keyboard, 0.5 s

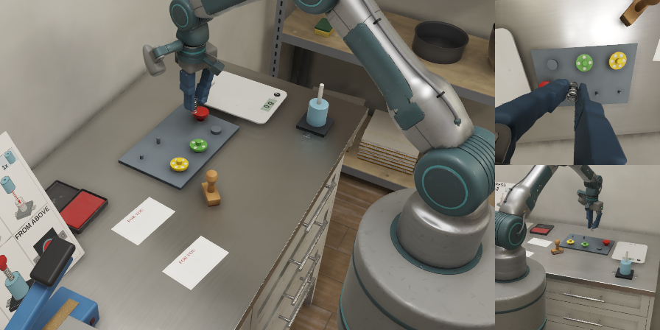R -71 932 1279, 0 100 0, -76 0 -65, 16. Camera 1965, 5 66 75, 100 -7 0

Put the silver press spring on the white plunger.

> d106 r29 w32 x6
